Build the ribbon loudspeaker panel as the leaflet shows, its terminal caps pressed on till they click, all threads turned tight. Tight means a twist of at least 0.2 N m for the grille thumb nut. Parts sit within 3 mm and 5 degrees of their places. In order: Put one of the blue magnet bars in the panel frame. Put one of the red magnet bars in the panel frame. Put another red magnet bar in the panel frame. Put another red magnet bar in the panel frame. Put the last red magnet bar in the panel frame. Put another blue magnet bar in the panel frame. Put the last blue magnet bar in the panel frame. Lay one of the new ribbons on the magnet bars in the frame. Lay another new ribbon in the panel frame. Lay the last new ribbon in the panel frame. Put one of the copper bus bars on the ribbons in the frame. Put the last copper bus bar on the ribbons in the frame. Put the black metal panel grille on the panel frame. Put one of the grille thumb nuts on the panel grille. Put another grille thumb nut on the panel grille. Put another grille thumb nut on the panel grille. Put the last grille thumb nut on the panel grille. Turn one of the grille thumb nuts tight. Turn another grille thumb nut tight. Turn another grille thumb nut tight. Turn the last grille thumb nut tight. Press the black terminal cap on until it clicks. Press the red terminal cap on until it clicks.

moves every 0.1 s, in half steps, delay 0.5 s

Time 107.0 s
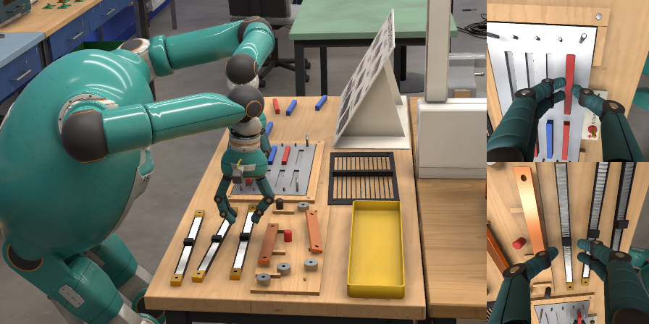C523 R491679610493600501401493514029t500476645i512522647m488522647e426622580 L495686684504599487401506515007t500513645i512490647m488490646e502627766

hold
hold
L500504500t500491496i500507497m500507497
Lt500500501i500501500m500501500
Lt500502500i500499500m500499500
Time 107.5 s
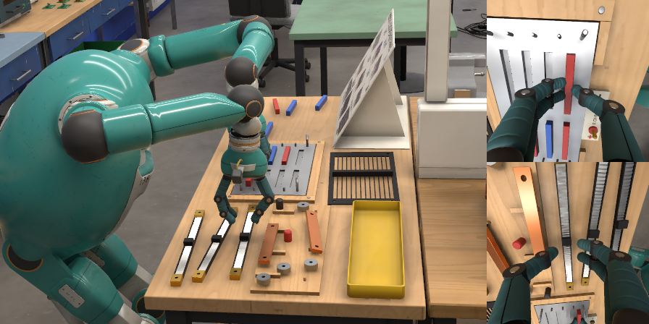C523 R491679610493600501401493514029t500476645i512522647m488522647e426622580 L495687685505600492401506515006t500513645i512490647m488490646e501626764

L500500500t500503500i500498500m500498500
L500482500t500504500i500498499m500498499
L501458506m500498499
L504442532t500501500i500496500m500497500
L508442562500498500500i500497500
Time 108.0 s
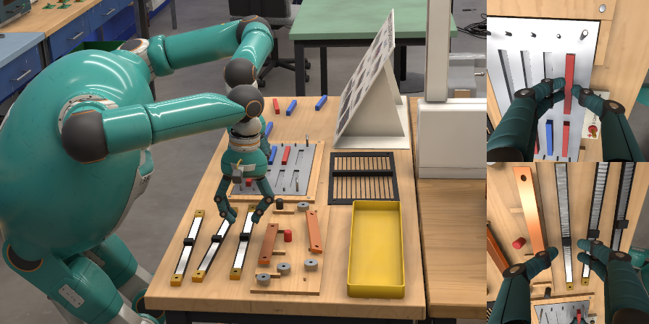C523 R491679611493600501401493514029t500476645i512522647m488522647e426622580 L494687685505600494401506516008t500513645i512489647m488489647e501625763

L513460593500496500500
L515486613502494502500t500501500m500499500
L517498623502494502500m500499500e485500615
L519500623502494502500e474500615
L517500623502494502500e465502617
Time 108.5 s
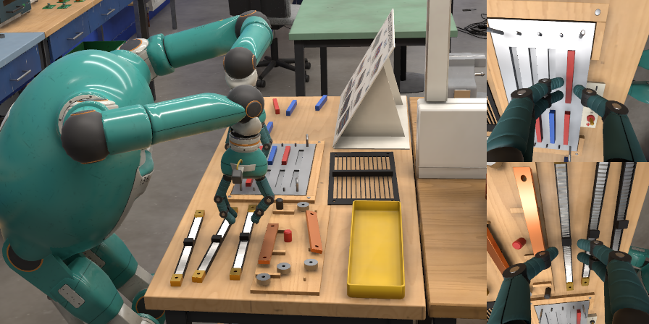C523 R491679610493600501401493514029t500476645i512522647m488522647e426622580 L495680687505600494401506516015t500517645i512486646m488485646e500621766

L514500622502494502500e457506609
L517498623502494502500e445502609
L517500623502494502500
L517498623502494500500
L516500621502494502500
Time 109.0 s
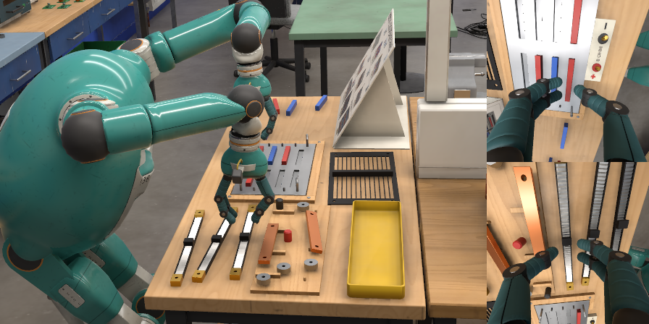C523 R491679610493600501401493514029t500476645i512522647m488522647e426622580 L500674717506600495401506511017t500518645i512484646m488484646e497619795

L516500621504494501500
L517498623
L518498621502496500500
L518498621502494500500
L516500621502494500500
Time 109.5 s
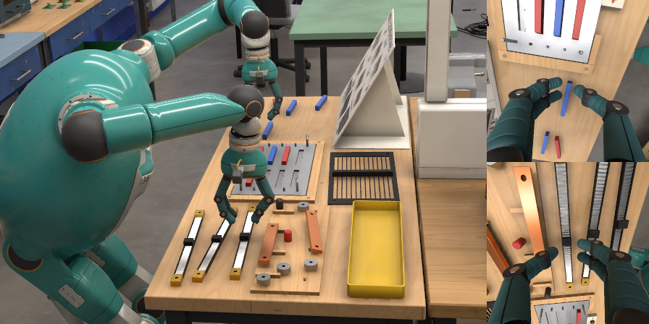C523 R491679610493600501401493514029t500476645i512522647m488522647e426622580 L505674750506600496400506505018t500518645i512484646m488484646e481621825

L516500621502494500500
L517502615502494500500
L515508603502494500500
L509520565
L503528526
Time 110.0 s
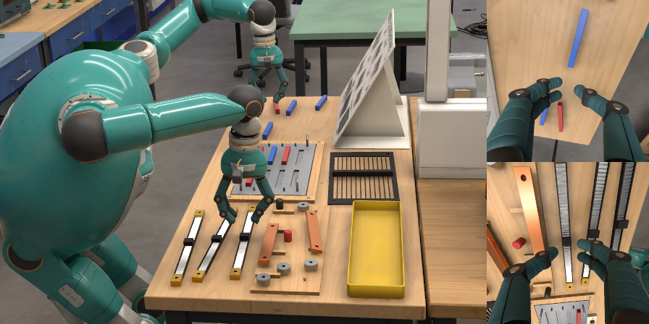C523 R491679611493600501401493514029t500476645i512522647m488522647e426622580 L510674784505600498400505501018t500518645i512484646m488484646e460623843

L501522504
L500508500502500500500
hold
hold
hold
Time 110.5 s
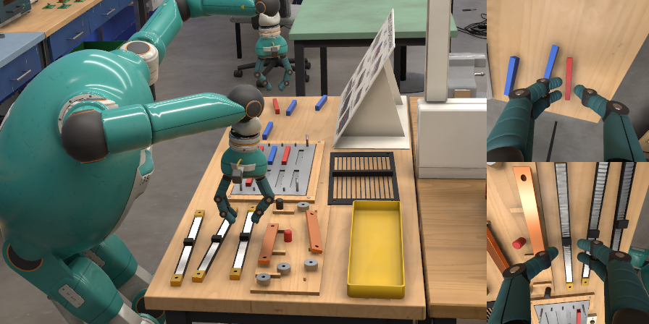C523 R491679611493600501401493514029t500476645i512522647m488522647e426622580 L514676811506600499400506496018t500518645i512484646m488484646e446622848

L500514502t500504500i500496500m500496500
L501528506
L501534506
L501534504
L498532502
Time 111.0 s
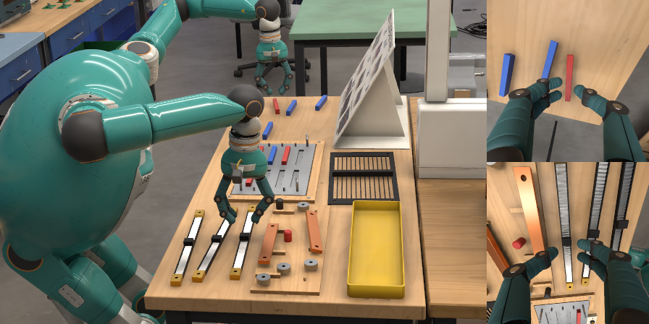C523 R491679610493600501401493514029t500476645i512522647m488522647e426622580 L515679812506600500400506496018t500518645i512484646m488484646e446622849

L500524500
L500512500
hold
hold
L500500500t500497500i500504500m500504500
